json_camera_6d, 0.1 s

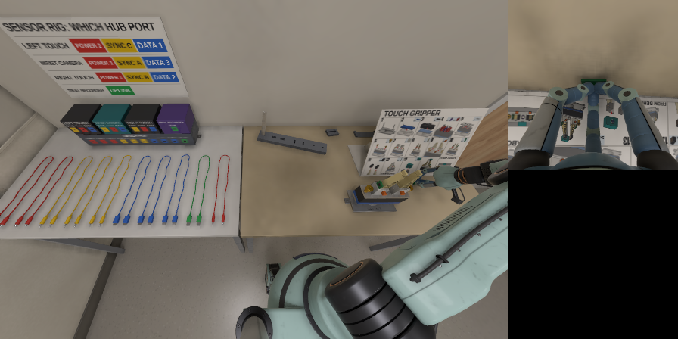R 751 51 777, -5 17 98, -92 -40 2, 1, tips 0 -7 145, 7 6 146, -9 5 147. Base. Head 0 58. Camera 705, 0 -53 -85
{"arm": {"position": [0.751, 0.051, 0.777], "rotation": [-0.395, 0.901, -0.179, -0.917, -0.398, 0.019], "gripper": 0.001, "thumb": [0.000, -0.007, 0.145], "index": [0.007, 0.006, 0.146], "middle": [-0.009, 0.005, 0.147]}, "base": [0.000, 0.000, 0.000], "head": [-0.002, 1.012]}

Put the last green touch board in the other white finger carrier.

{"arm": {"position": [0.750, 0.065, 0.771], "rotation": [-0.392, 0.901, -0.186, -0.918, -0.396, 0.017], "gripper": 0.004, "thumb": [0.000, -0.012, 0.147], "index": [0.009, 0.004, 0.147], "middle": [-0.008, 0.005, 0.147]}, "base": [0.000, 0.000, 0.000], "head": [-0.001, 1.012]}
